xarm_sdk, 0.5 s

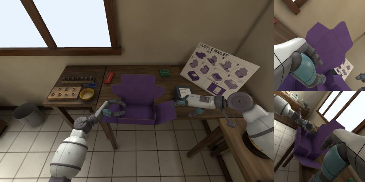R 496 -256 155, 22 30 -93, 34 87 36, 66, tips 22 -2 154, 22 116 155, 8 54 93. L 547 91 86, -4 -100 -6, -98 5 -17, 29, tips 21 -33 154, 30 -82 154, 6 -82 155. Base. Head 0 49. Camera 129 0 728, 66 0 -75, 0 -100 0
right.set_servo_cartesian([495.8, -256.2, 154.9, 158.6, 5.2, 156.5])
right.set_gripper_position(473)
right.move_thumb(21.9, -1.8, 153.7)
right.move_index(21.9, 115.8, 154.6)
right.move_middle(8.0, 53.9, 93.0)
left.set_servo_cartesian([546.7, 90.7, 86.3, -108.7, -79.9, -163.8])
left.set_gripper_position(206)
left.move_thumb(21.4, -33.0, 153.9)
left.move_index(29.6, -82.1, 154.3)
left.move_middle(6.1, -82.5, 155.0)
base.move(0.0, 0.0, 0.0)
head.move(-0.1, 48.6)

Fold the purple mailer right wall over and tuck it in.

right.set_servo_cartesian([505.3, -287.4, 125.7, 153.5, 5.1, 156.5])
right.set_gripper_position(331)
right.move_thumb(21.1, 12.3, 153.0)
right.move_index(21.1, 103.2, 154.3)
right.move_middle(8.0, 53.9, 93.1)
left.set_servo_cartesian([546.4, 90.0, 80.2, -105.6, -80.2, -166.9])
left.set_gripper_position(221)
left.move_thumb(15.4, -31.2, 152.8)
left.move_index(29.6, -82.0, 155.2)
left.move_middle(5.1, -82.2, 155.0)
base.move(-0.1, 0.0, 0.0)
